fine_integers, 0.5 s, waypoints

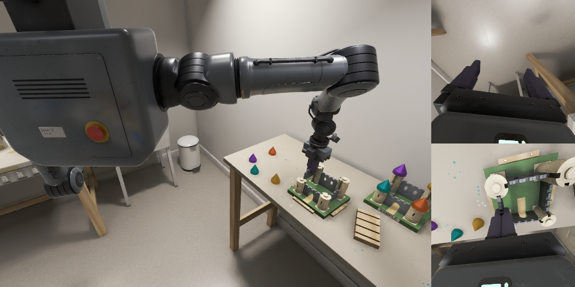R 268 -669 969, -1 1 -100, -82 -57 0, 5. L 419 348 875, 0 0 -100, 0 100 0, 94. Base. Camera -437 -318 1515, 86 6 -51, 5 -100 -3
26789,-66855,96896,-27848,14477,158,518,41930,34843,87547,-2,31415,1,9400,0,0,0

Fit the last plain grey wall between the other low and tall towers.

26782,-66892,91946,-27852,14477,145,18,41935,34847,87548,-2,31415,1,9400,-14,-16,-2
